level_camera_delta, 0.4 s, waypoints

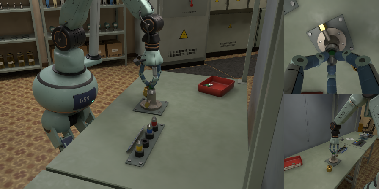R 40 429 1079, 0 100 0, -27 0 96, 14, tips 0 -14 146, 13 8 146, -13 8 146. Base. Camera 546, 0 41 91, 100 0 0

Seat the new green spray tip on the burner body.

R500500500500500500510t500494500i505503500m495503500 B500500500
